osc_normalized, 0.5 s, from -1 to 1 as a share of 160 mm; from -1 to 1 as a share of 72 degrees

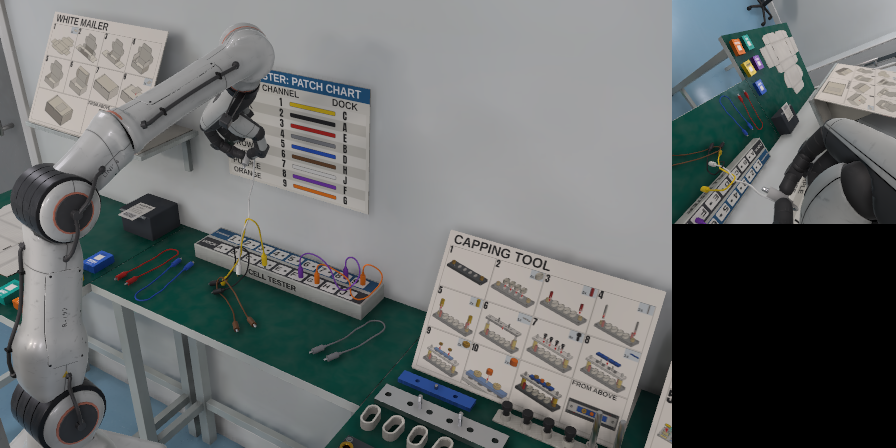R 598 -131 398, 41 -26 -87, 24 95 -17, 0, tips 24 52 154, 27 79 156, 9 64 89, -14 61 80, -31 59 72. Base. Camera -620 -691 983, 83 26 -49, 29 -96 -1

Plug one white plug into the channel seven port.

[-0.171, -0.276, 0.157, 0.001, -0.001, -0.097, 1.00, 0.000, 0.000, 0.000, 0.000, 0.000, 0.000, 0.000, 0.000, 0.000, 0.000, 0.000, 0.000, 0.000, 0.000, 0.000, 0.000, 0.000, 0.000]
